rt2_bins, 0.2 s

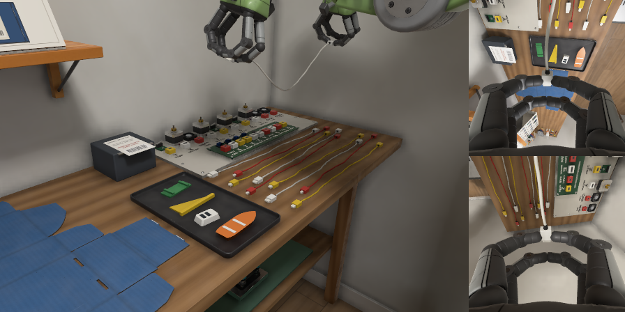R 463 -233 302, 17 -31 -94, 98 0 18, 11, tips 18 -14 130, 18 13 130, -18 6 129, -18 -6 130. L 463 228 303, 16 31 -94, -99 0 -17, 10, tips 18 13 130, 18 -13 130, -18 -6 130, -18 6 130. Base. Camera -19 755 416, 60 -69 -41, -75 -66 1

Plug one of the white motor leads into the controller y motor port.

0 128 128 128 128 128 128 255 128 128 128 128 128 128 128 128 128 128 128 128 128 128 128 128 128 128 255 128 128 128 128 128 128 128 128 128 128 128 128 131 102 128
